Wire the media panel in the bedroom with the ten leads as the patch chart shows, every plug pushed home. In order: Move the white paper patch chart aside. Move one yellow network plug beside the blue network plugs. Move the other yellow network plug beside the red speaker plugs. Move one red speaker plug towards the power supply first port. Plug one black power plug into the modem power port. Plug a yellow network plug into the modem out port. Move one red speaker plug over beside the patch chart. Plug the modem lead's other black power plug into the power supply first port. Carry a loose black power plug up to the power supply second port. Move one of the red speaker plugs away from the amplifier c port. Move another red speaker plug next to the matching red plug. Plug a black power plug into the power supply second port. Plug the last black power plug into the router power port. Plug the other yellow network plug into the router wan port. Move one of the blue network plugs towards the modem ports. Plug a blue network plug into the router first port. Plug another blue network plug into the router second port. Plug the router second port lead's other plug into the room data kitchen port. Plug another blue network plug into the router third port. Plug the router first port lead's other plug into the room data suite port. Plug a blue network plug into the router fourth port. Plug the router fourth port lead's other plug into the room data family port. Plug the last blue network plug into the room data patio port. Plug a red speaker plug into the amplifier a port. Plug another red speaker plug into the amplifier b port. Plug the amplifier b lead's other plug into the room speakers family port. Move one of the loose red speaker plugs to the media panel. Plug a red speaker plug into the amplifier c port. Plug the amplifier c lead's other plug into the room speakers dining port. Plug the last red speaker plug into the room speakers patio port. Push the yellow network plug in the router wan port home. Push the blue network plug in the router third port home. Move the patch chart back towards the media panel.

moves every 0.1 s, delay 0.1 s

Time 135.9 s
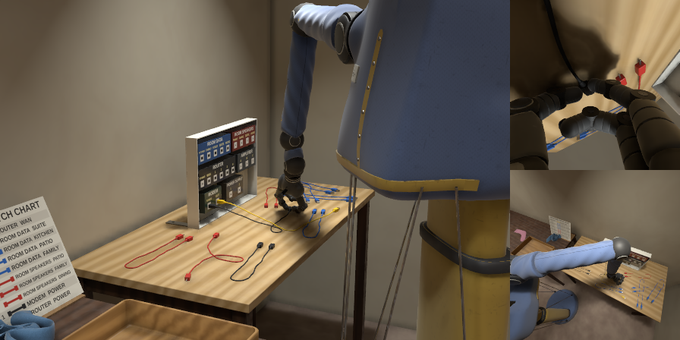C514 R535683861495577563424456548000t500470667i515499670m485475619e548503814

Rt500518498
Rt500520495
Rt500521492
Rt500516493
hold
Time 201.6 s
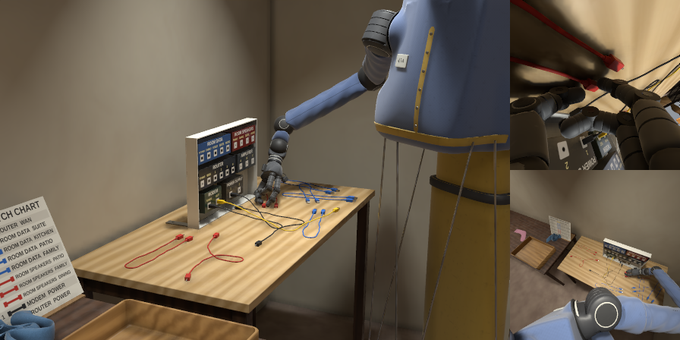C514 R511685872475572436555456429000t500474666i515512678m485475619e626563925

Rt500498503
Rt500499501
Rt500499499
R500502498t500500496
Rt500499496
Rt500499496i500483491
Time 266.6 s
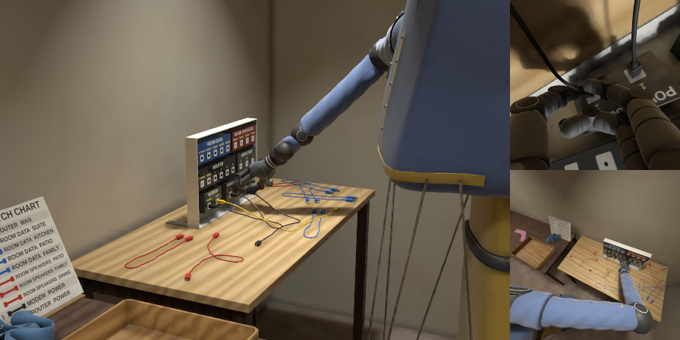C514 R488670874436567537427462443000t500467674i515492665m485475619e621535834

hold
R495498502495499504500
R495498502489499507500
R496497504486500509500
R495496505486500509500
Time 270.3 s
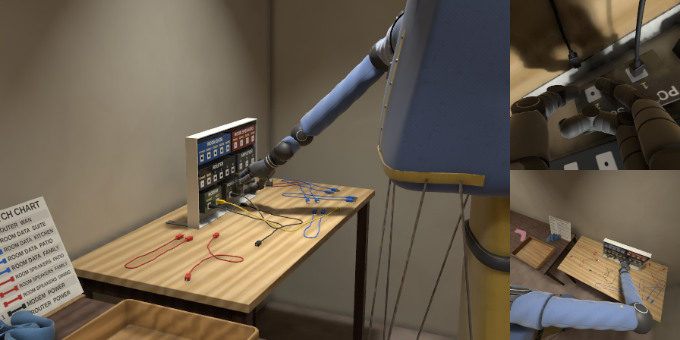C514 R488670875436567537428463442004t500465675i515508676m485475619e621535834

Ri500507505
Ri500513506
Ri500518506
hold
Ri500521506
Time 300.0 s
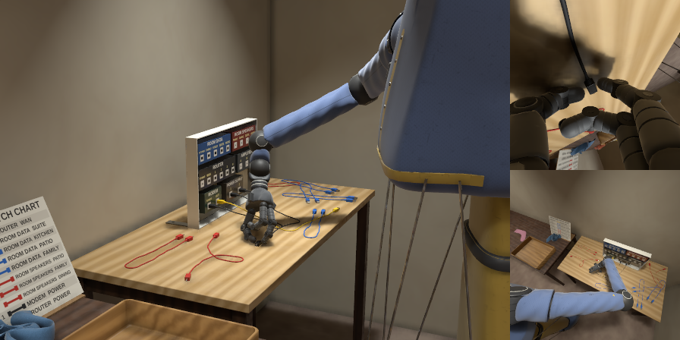C514 R504683762498577436571456445000t500474666i515513678m485475619e601564826

R501500498t500498503
R500501497t500498504
hold
hold
Rt500499500
Rt500500498
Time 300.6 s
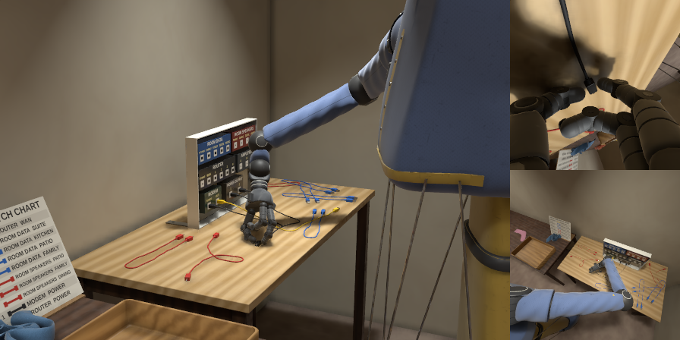C514 R504684762498577437571456444000t500474668i515513678m485475619e601565826

Rt500500496i500487493
Rt500500496i500479489
Rt500499500i500481489
Rt500500502i500481487
Rt500504503i500478485
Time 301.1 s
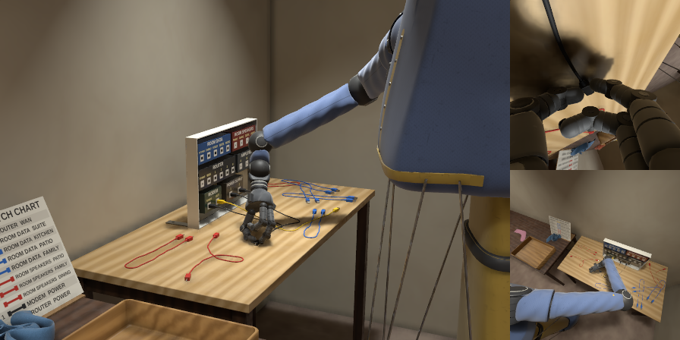C514 R504684762498577436571456445000t500472665i515501671m485475619e601565826

Rt500508501i500478484
Rt500512499
Rt500515496
Rt500518494
hold
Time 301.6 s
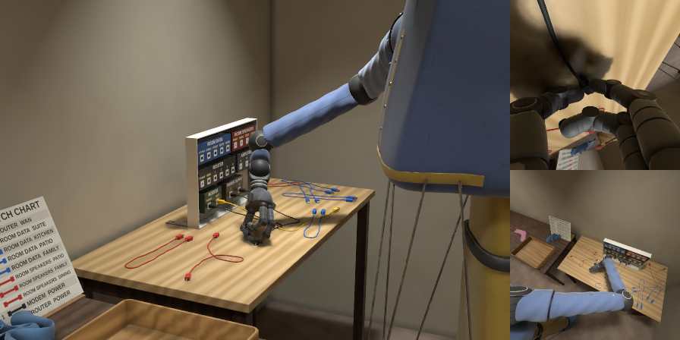C514 R504683762498577437571456444000t500473668i515500671m485475619e601565826

hold
hold
R502487498
R501472499500501500500
R499455503501505501500
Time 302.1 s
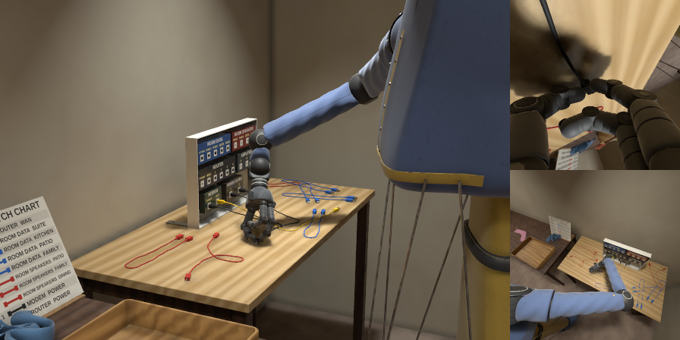C514 R504680762498577437571456444000t500474668i515501671m485475619e602564826

R498448506500512501500
R496455512500520502500
R493469516500527503500
R492477517500531503500
R492479517500532503500
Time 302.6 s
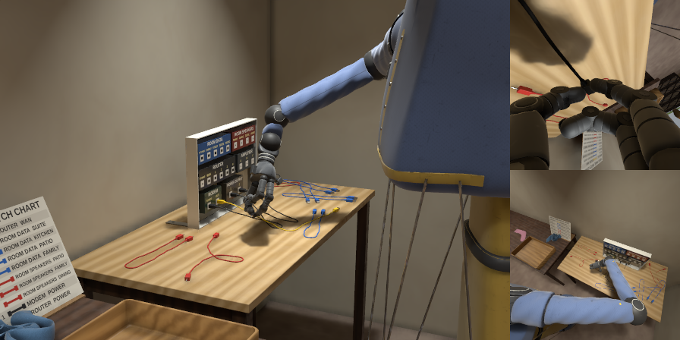C514 R501658769473578444546459421000t500474668i515501671m485475619e618537834

R491480517500532504500
R491481516501532504500
R491481516502532503500
R491481516502532503500
R491481516502532503500
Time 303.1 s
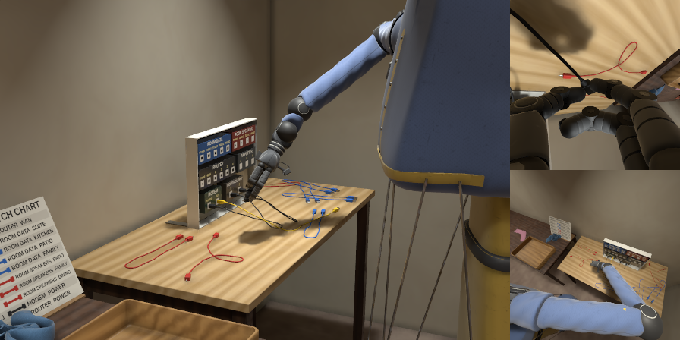C514 R494648778444578470498463407000t500474668i515501671m485475619e624517835

R491481516503532503500
R490481516503532502500
R489481516503532501500
R486481517504531501500
R481481519504530500500
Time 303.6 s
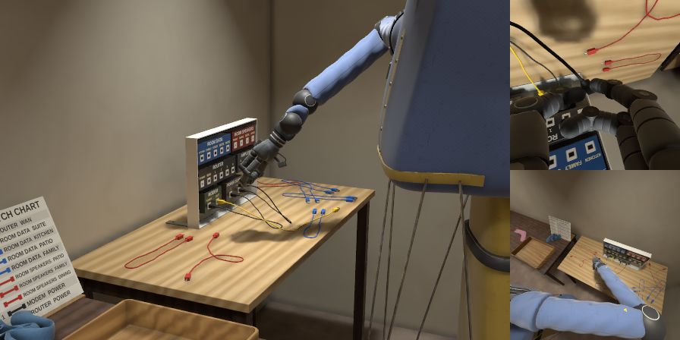C514 R489639787436577504454466418000t500474668i515501671m485475619e624515835

R468483522503524500500
R454486526503516500500e476552497
R449498526502508500500
R450509524
R465522516
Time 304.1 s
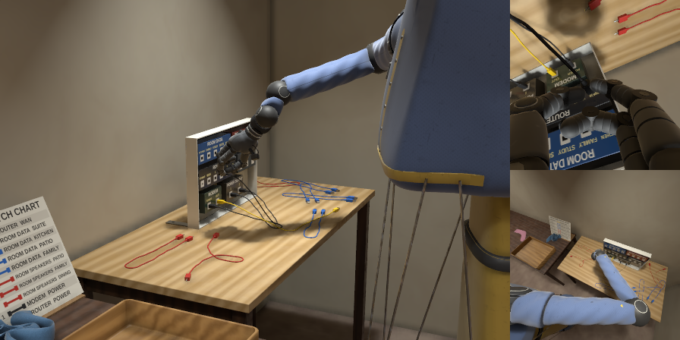C514 R467634802440576525432468434000t500474668i515501671m485475619e613541833

R480527508501501500500
R491525503
R495519502
R498510501
hold
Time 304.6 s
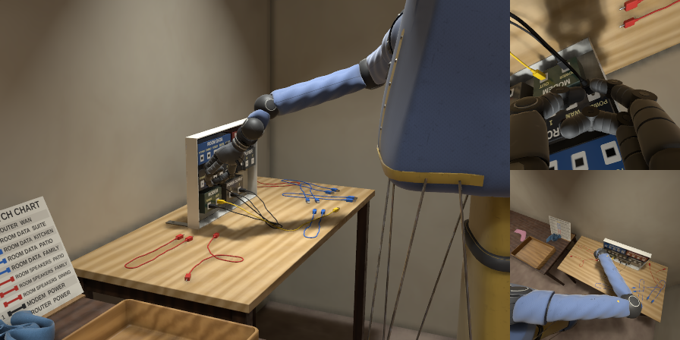C514 R460644805440576526431469434000t500474668i515501671m485475619e609551831

hold
hold
R500500499502501499500
R498500499503502497500
R497500500504503496500
R497499500505503496500
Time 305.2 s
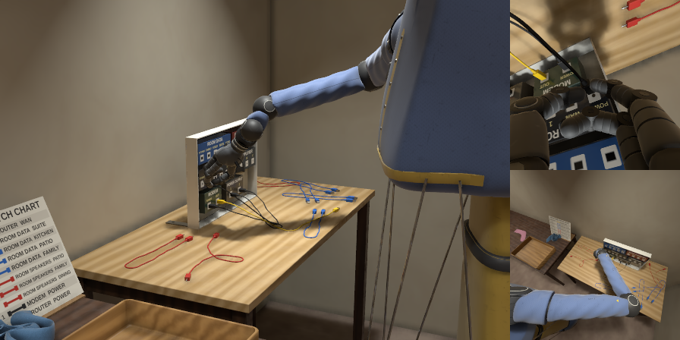C514 R460645805442576529430471435000t500474668i515501671m485475619e607553830

R499499499504502497500
R499499500503501498500
hold
hold
hold
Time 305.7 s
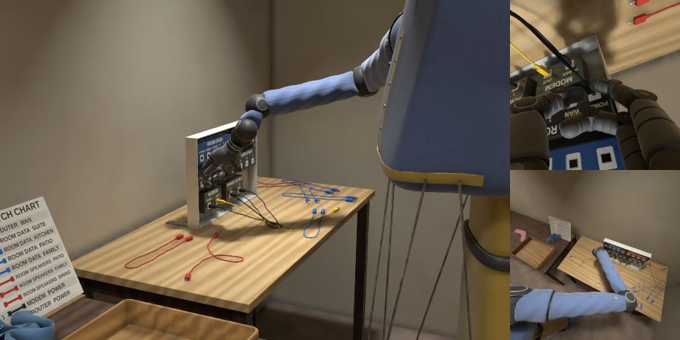C514 R459645806446577534427478435000t500474668i515501671m485475619e603558828

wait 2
R500499500
R499499501500500501500
R498500501
R498501500
R498500500
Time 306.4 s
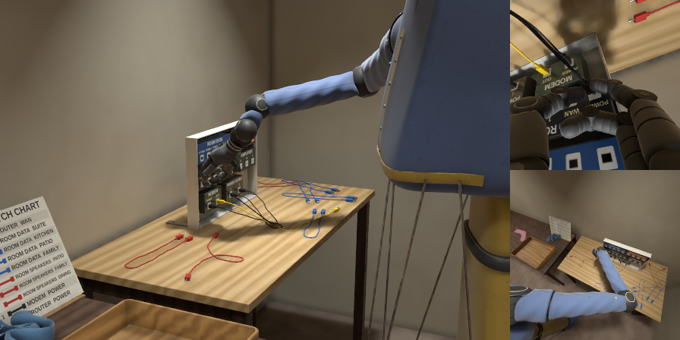C514 R458644806446577535427478435000t500474668i515501671m485475619e603558828

R498500500
hold
hold
hold
R499499500500500499500
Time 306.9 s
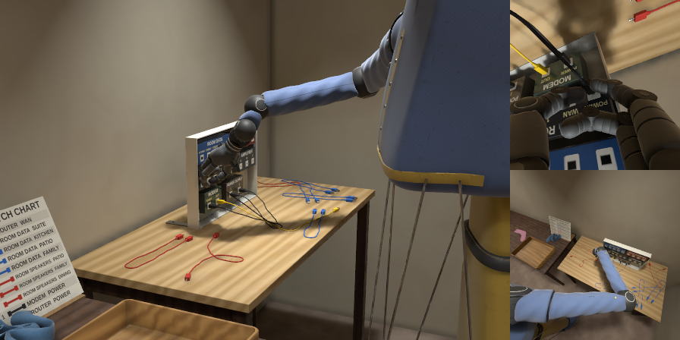C514 R457645806446577534427478435000t500474668i515501671m485475619e602559828

R497498501
R498499500501500502500
R499500500503499506500
R501500500504499508500
R501499500504499509500
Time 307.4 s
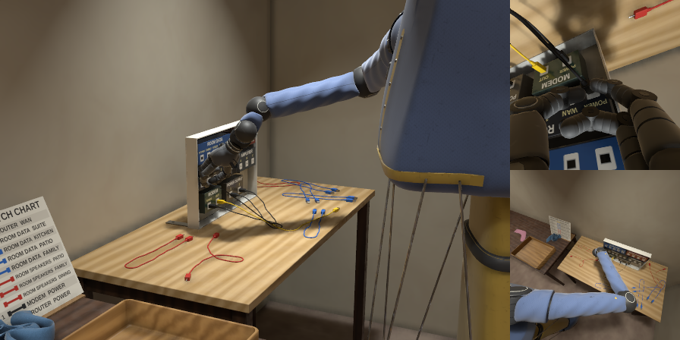C514 R457644807442573536429476434000t500474668i515501671m485475619e605557829

hold
R500499500
R499499500501500502500
hold
hold
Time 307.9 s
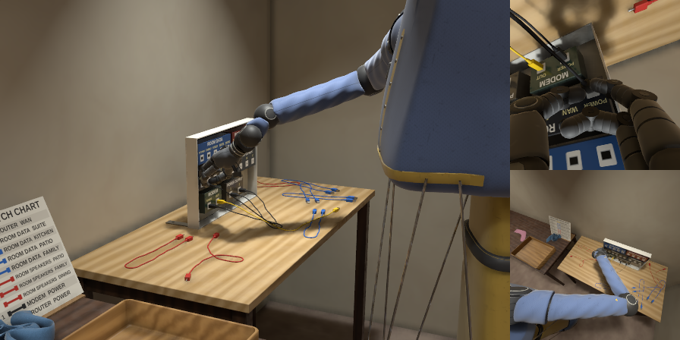C514 R457644806438569538430474433000t500474668i515501671m485475619e607556829

R498499501
R496499501
R495499502
R494499502
R493499503
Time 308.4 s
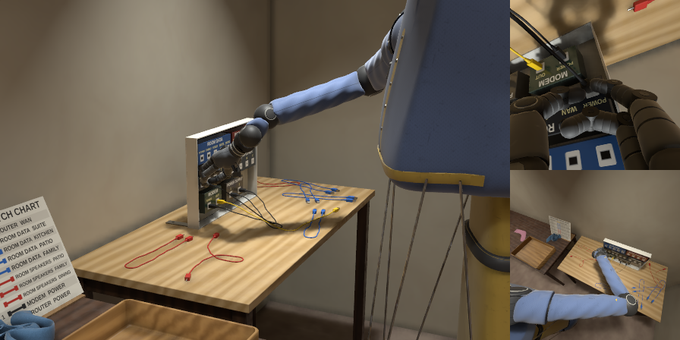C514 R456644807438569538430474433000t500474667i515501670m485475619e607557829

R493500504
R494500503
Rt500498502
Rt500498500
Rt500500499
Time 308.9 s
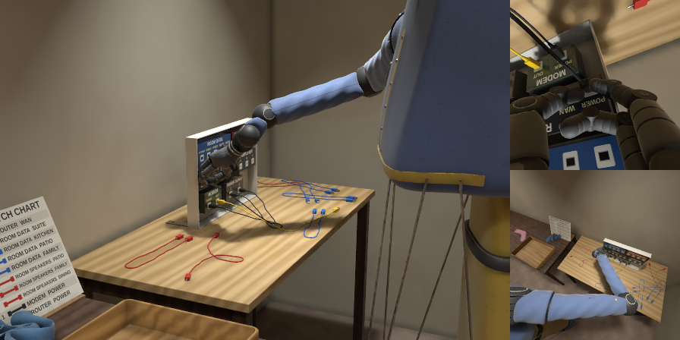C514 R455644807438569538431474433000t500469669i515498669m485475619e606558829

Rt500508495
Rt500513494
Rt500518493
R499501503
R498501504
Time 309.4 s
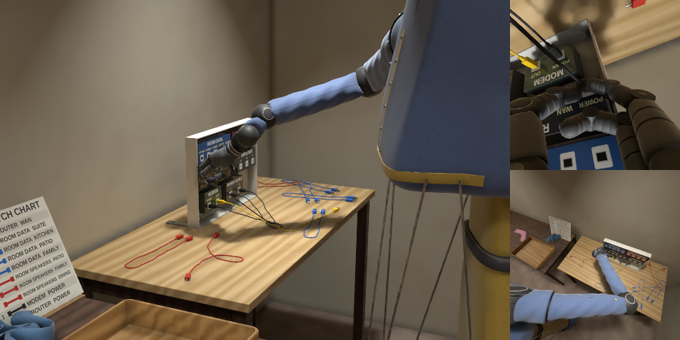C514 R454644807437568537431473433000t500469667i515497668m485475619e606558829

R497501504
R496500505
hold
Rt500506502
Rt500510501
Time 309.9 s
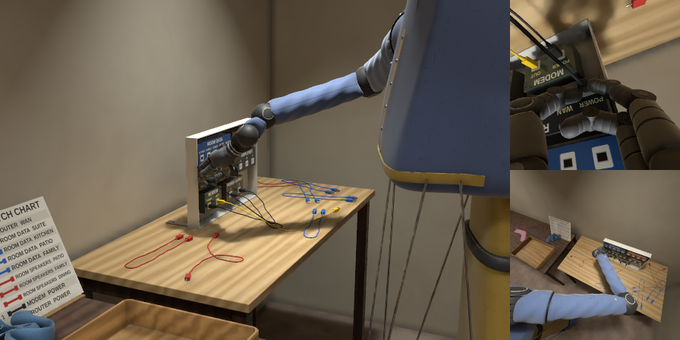C514 R454644807438569537431473433000t500470666i515498668m485475619e606558829

R497501504t500515500
Rt500520496
Rt500523491
Rt500522492
R498501502
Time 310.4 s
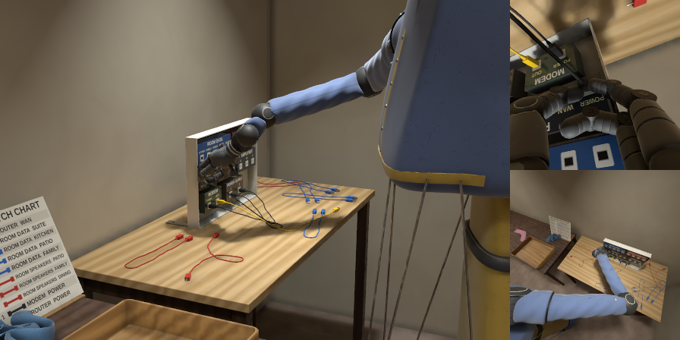C514 R454644807438569538430474433000t500472669i515499669m485475619e606558829

R500501501
R501501501
R502500500
hold
hold
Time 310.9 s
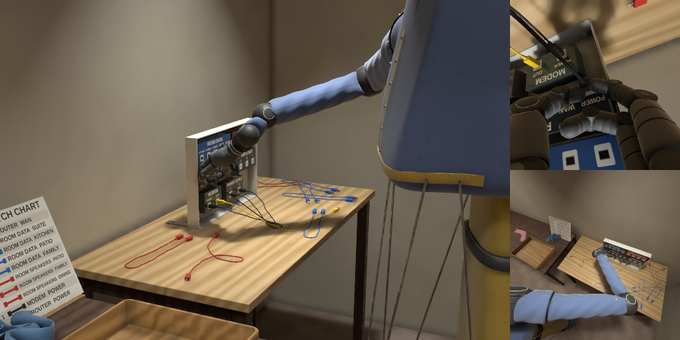C514 R455644807438568538431473433000t500475669i515501670m485475619e606557829

R501500500500500500500t500496501i500506505
Rt500496498i500518509
Rt500495496i500523509
Rt500494496i500521507
Rt500500499i500515505
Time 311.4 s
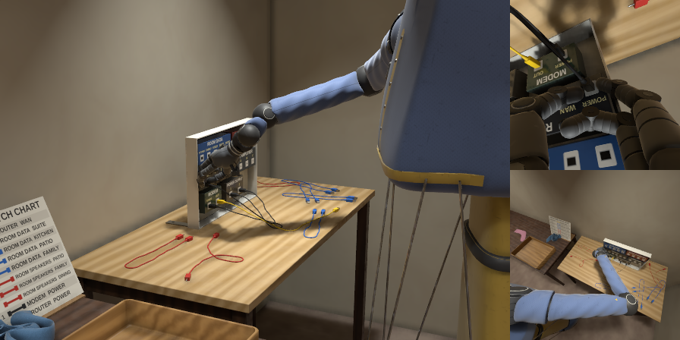C514 R455644808438569537431474433001t500470666i515513676m485475619e607557829

Rt500502503i500512505
Ri500509504
Rt500502503i500506503
R498500499t500500502i500504503
Ri500503502
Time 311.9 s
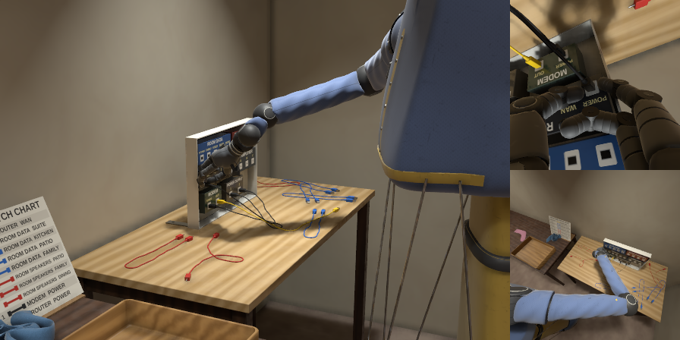C514 R455644807438569537431474433000t500472670i515512677m485475619e607557829

Rt500501500i500502502
Rt500504496i500502501
R501500499t500503495
R513499494t500502496i500503500
R528496487t500502495i500503499
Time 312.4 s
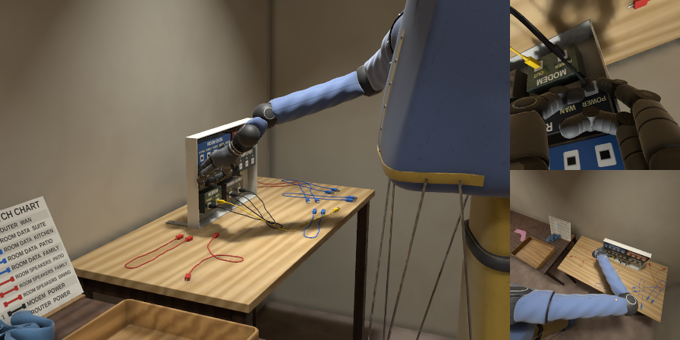C514 R457644807438569537431473433000t500474666i515512677m485475619e608556829

R545491478t500502498i500500499
R556486472t500499502i500499500
R561485472500501500500t500498505i500499501
R561487478499504500500t500497505
R560496494498511500500i500500501
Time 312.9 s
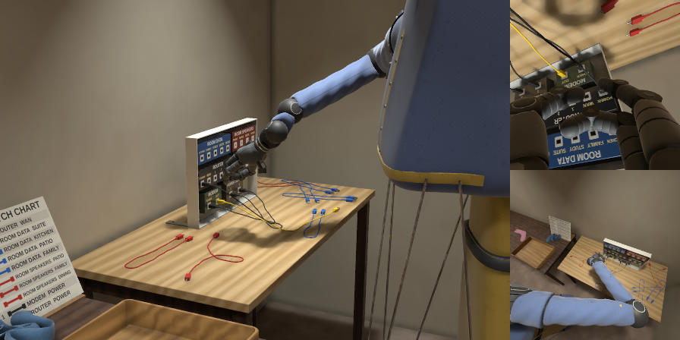C514 R482638796438568538430473434000t500473667i515513677m485475619e617540833

R560506512497517500500t500499502
R558514526496522500500
R555516533495525501500
R553518536495526501500
R553519537496526501500
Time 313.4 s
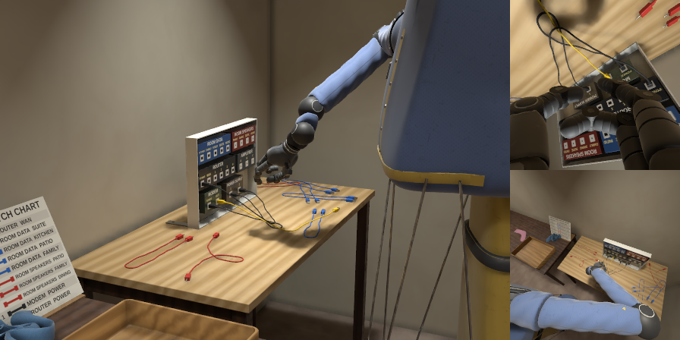C514 R511642806452571552413468464000t500472670i515513678m485475619e623523835

R553520537496526501500
R553519537496527501500
R553519538497527501500
R553519538497527502500
R554519538497527502500
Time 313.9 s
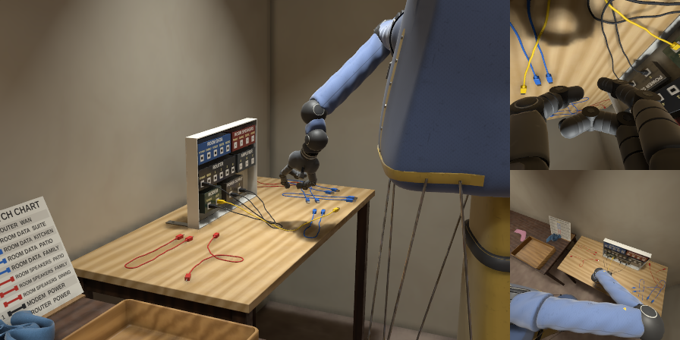C514 R539652826476574563408463508000t500472670i515513678m485475619e624518835

R554519538497527503500
R553519538498527503500
R553519538498527503500
R552521537498526503500
R549523535499524504500
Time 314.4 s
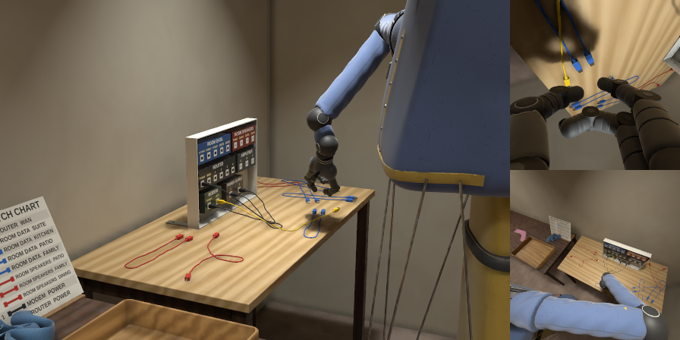C514 R567662846501576565425458551000t500472670i515513678m485475619e625512835

R537528525500518503500
R523531514500511501500
R511527505499505500500
R504519501
R501510499
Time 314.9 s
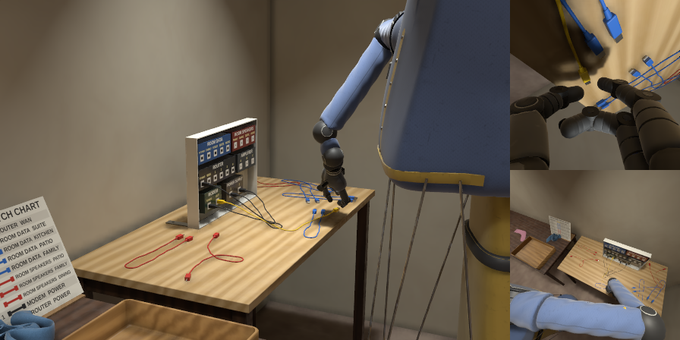C514 R581676856513577562440457567000t500472670i515513678m485475619e625517835

hold
hold
hold
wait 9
R501504500
R502509502501501501500
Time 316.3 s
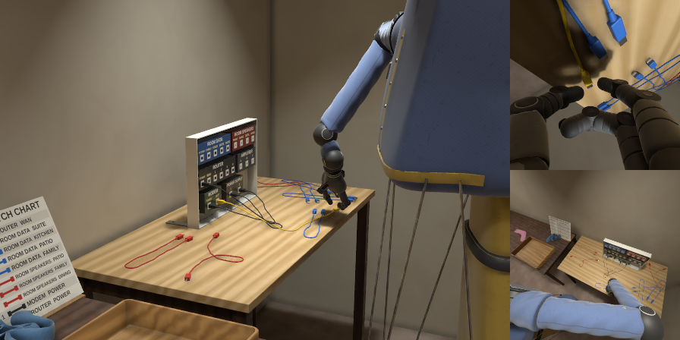C514 R581678856513577562440457567000t500472670i515513678m485475619e626519835

R502512502
R502511501
R501508500500500500500
R501506499
Rt500500499
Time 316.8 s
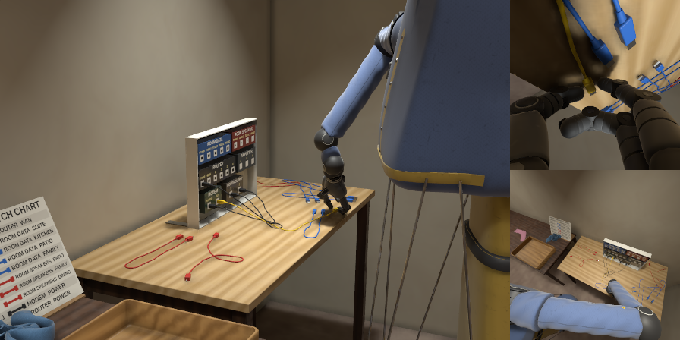C514 R582683857513577562441456567000t500473670i515513678m485475619e626523835

Rt500501496
Rt500499496
Rt500498496
Rt500500498
Rt500502499
Rt500502502
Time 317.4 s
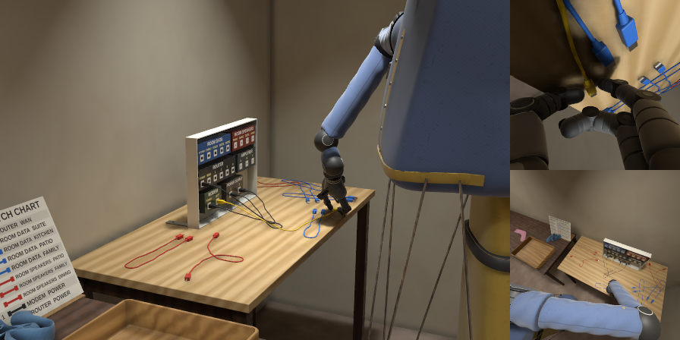C514 R582683857513577562441456567000t500474664i515513678m485475619e626524835

R500500499t500500504
R500501499t500498505
Rt500498504
Rt500497502
Rt500497500
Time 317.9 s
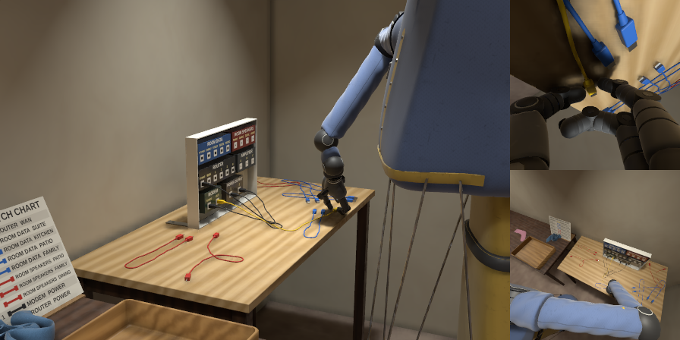C514 R582683857513577562441456567000t500475668i515513678m485475619e626524835

R501502500500500500500t500497498
Rt500497496
Rt500497496
Rt500499501i500483490
Rt500502502i500476487
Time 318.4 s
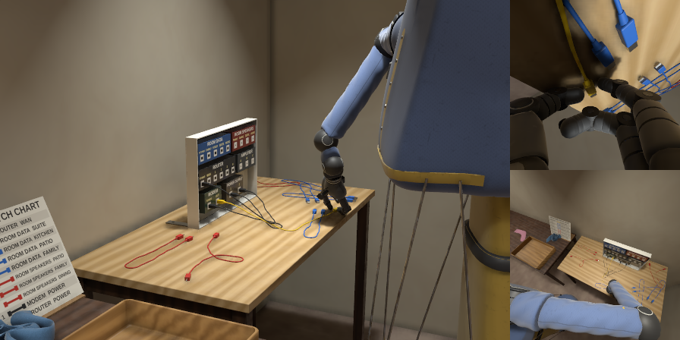C514 R582684858513577562441456567000t500472664i515510676m485475619e626524835

Rt500505504i500478489
Rt500507503
Rt500509502
Rt500509499
R500502500t500509497
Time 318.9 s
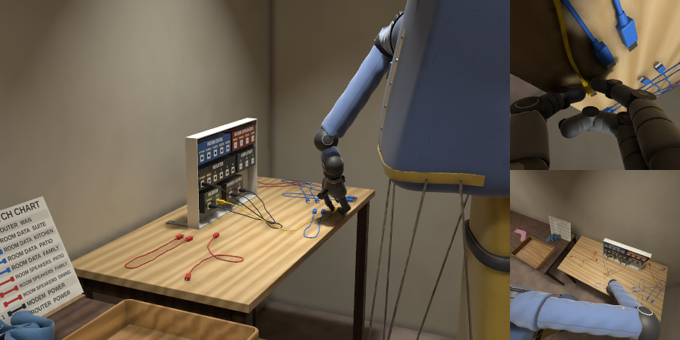C514 R582683857514577562440457568000t500475669i515503673m485475619e626523835

hold
hold
hold
R501488499
R499472499500499500500
R493456495500496500500
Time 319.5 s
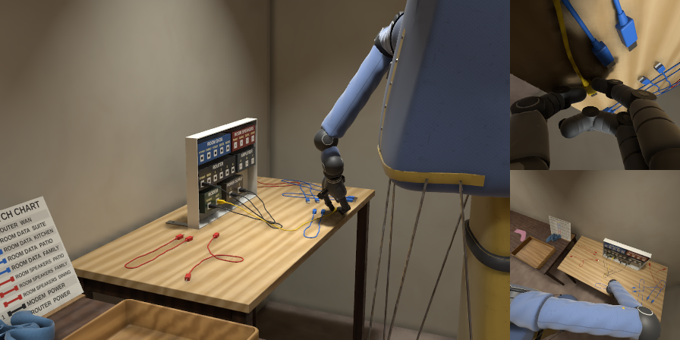C514 R582680857513577562440456567000t500476668i515503674m485475619e626519835

R485450488500492500500
R472458480501485499500e504469498
R460470474501479498500
R453479470501476499500
R452482469501475499500
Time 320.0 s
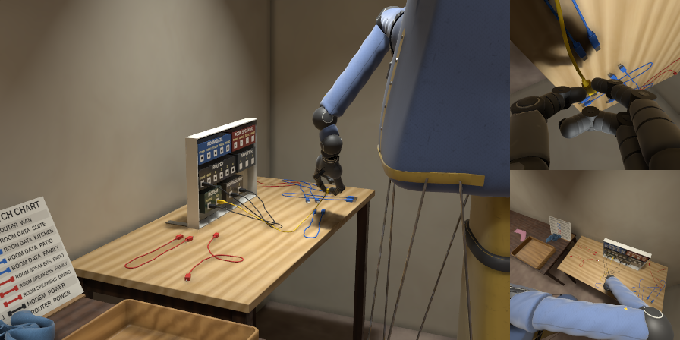C514 R567660849499577564425457550000t500476668i515503674m485475619e626505834

R451483468501475499500
R451482467501475499500
R452482467501474499500
R451482468501474500500
R451482469501474500500
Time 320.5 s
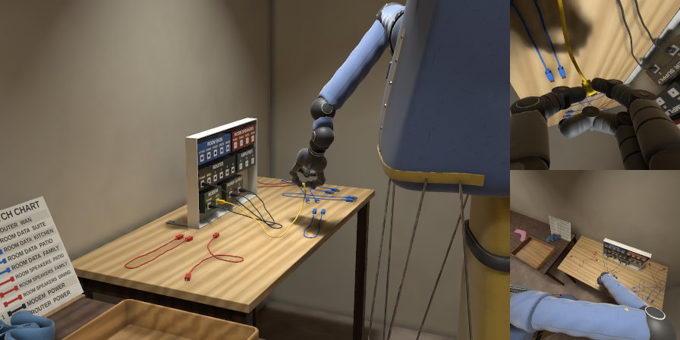C514 R542651832474576559409460512000t500476668i515503674m485475619e626502834

R451482469501474500500
R451482469501473500500
R450482469501473500500
R450482469501474500500
R450482469501474501500
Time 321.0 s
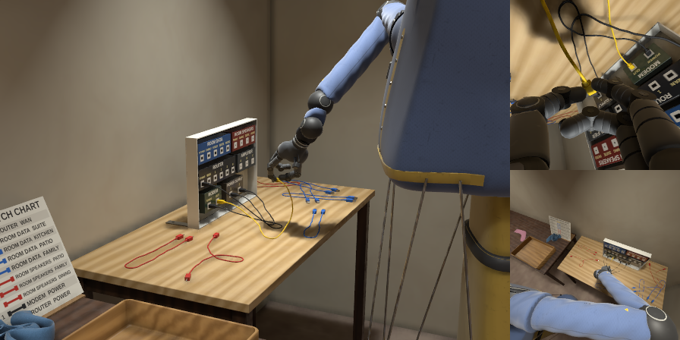C514 R518642818453576545412462473000t500476668i515503674m485475619e626501834

R449483473501475501500
R446483479500477501500
R444485492500483501500
R443488506500489500500
R445498516500495500500
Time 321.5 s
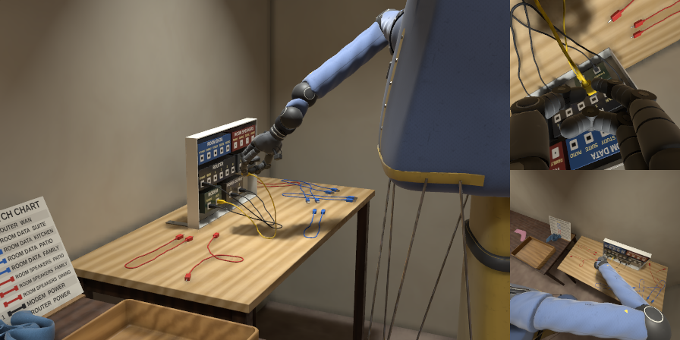C514 R487633807439575524430462439000t500476668i515503674m485475619e624515835

R450509520
R466521515
R481528508
R492525503
R496518501
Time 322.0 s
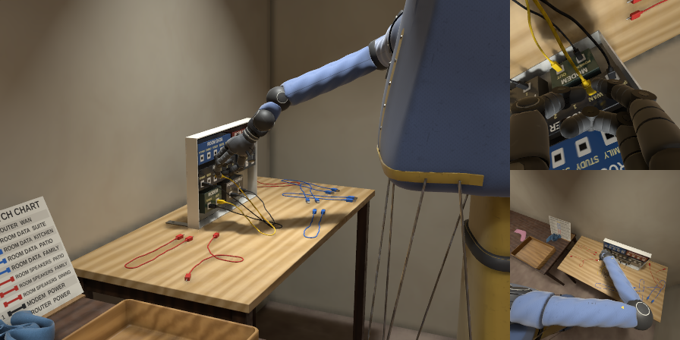C514 R467641815438576522432462437000t500476668i515503674m485475619e617537834

R499509500
hold
hold
hold
R499499502499498500500
